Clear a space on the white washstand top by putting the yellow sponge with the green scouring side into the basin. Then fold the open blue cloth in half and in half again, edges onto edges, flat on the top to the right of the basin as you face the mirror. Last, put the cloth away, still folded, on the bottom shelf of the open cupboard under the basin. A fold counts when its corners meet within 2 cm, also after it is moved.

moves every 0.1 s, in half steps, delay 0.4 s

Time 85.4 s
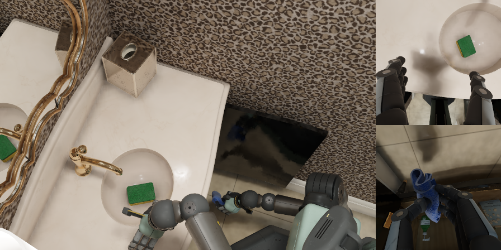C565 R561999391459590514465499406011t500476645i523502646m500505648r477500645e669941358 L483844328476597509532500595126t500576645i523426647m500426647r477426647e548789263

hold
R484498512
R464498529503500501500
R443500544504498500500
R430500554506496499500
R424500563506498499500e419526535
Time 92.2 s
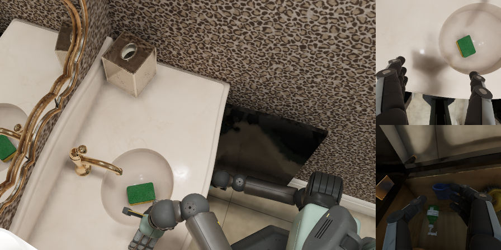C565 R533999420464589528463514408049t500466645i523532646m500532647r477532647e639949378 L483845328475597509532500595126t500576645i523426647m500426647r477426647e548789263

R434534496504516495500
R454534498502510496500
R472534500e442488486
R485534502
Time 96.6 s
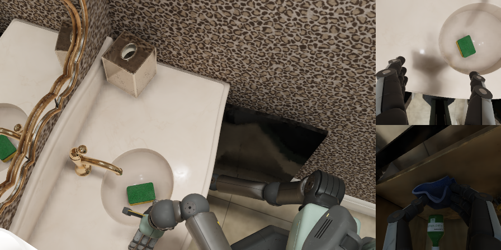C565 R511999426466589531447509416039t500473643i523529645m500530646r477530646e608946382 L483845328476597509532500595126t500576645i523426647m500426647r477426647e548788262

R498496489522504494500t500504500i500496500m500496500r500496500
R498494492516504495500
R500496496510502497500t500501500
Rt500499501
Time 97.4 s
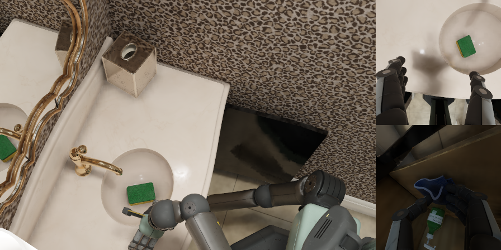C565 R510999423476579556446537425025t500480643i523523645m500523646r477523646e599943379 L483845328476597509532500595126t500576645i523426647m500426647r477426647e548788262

R503502505485500507500t500498500i500501500
R507506512472502512500t500497500i500502500m500501500r500501500
R507506515467502515500t500496500i500503500m500502500r500502500
R504506514466500514500i500502500
R505506511468498513500i500503500m500502500r500502500
R505506509470498511500t500498500m500502500r500502500
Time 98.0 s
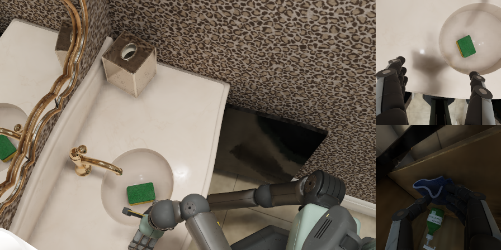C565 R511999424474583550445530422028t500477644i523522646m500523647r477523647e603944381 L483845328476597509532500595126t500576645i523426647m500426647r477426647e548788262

R504504507477496509500t500496500i500505500m500504500r500503500
R503504505487494506500t500497501i500504501m500503500r500502500
R503502505492494502500t500495501i500507501m500505500r500505500
R503498505496496500500t500497501i500505501m500503500r500502500
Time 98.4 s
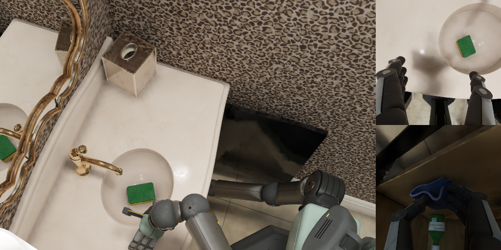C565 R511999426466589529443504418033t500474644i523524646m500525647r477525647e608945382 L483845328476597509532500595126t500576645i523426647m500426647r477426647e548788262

R503498505498496501500t500494500i500508500m500506500r500505500
R500500504500496500500t500496500i500504500m500503500r500501500
R503500505500496500500t500493500m500505500r500504500
R501498506498496501500i500499500m500503500r500501500
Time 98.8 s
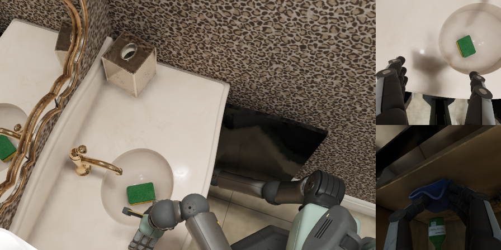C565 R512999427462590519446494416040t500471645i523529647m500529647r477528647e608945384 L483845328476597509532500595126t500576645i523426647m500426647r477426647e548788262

R501498506498496501500t500492500i500502500m500506500r500505500
R501500506498496501500t500494500i500500499m500504500r500502500
R503500505497496502500t500492499i500503500m500507500r500505500
R502500503t500490499i500505500m500509500r500506500
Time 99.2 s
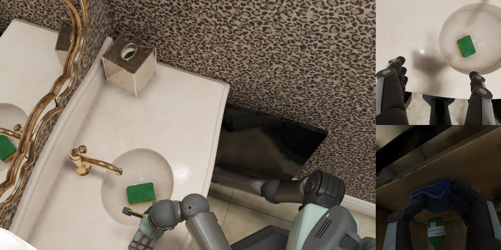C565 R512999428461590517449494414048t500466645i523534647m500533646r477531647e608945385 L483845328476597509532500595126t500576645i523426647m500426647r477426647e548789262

R501500502497500499500t500491499i500506500r500506500
R500496500497500499500i500504500m500502500
R502482499m500498500e505504492
R502468496t500499501i500499500m500499500r500499500
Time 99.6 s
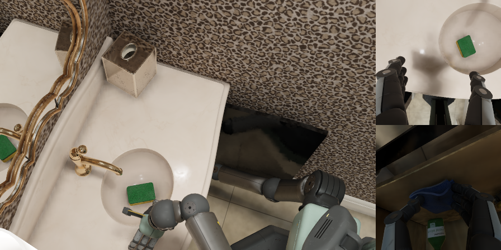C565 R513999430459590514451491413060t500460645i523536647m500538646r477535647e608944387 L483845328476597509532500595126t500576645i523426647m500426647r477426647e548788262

R508458490506496499500t500506501i500497500m500499500r500497500
R514454489514494496500t500511500i500495499m500497500r500495499
R518460487516494495500t500502500i500501500m500499500r500501500
R513466487514496496500t500501500i500499500r500499500
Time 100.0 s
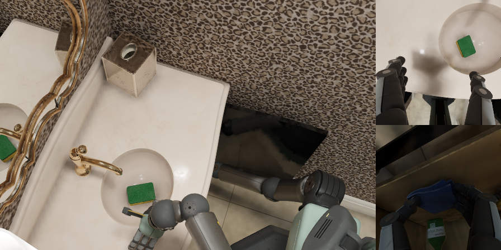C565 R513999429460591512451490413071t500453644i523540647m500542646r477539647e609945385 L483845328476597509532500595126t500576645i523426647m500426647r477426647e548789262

R508480490508498498500i500503500r500504500
Ri500502500
hold
hold
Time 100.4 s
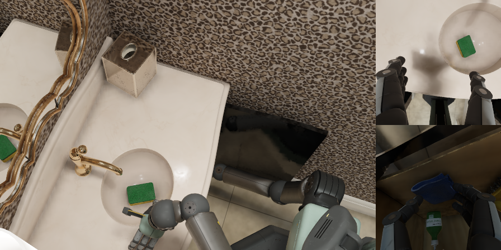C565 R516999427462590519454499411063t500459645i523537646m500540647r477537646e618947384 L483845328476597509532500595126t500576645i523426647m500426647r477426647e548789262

R515494491502498499500
R532490480503494498500
R552486471506492499500
R563484464506490499500e575506485
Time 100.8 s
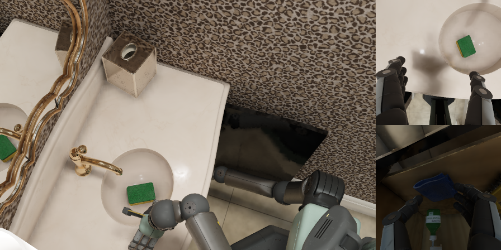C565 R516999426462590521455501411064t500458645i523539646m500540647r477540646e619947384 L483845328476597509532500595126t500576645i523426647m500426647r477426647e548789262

R565484461508490498500e577502484
R562484463508490498500
R550488470506492499500
R534492479504496500500
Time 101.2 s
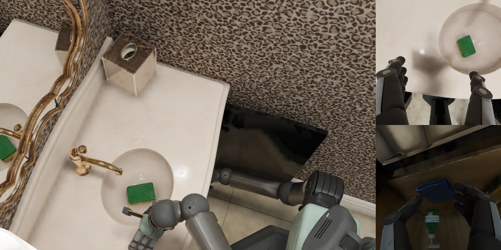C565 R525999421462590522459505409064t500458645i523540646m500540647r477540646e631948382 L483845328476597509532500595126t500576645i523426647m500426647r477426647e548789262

R516496488502498499500
R505498497
hold
hold
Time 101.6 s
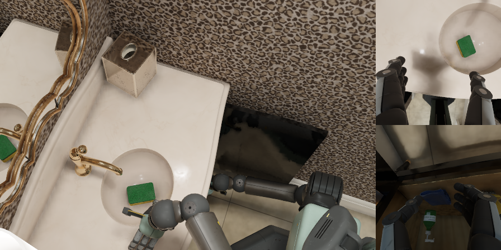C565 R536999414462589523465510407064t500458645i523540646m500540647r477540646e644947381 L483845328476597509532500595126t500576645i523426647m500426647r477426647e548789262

R498502501501498506500
R497506502502496515500
R494512506502494522500
R492518510503492528500
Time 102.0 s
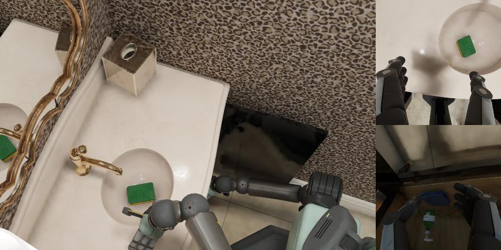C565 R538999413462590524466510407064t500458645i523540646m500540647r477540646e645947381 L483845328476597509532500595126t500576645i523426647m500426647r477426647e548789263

R493520511505492532500
R492520510505492532500
R492520510505492532500
R492520510505490535500
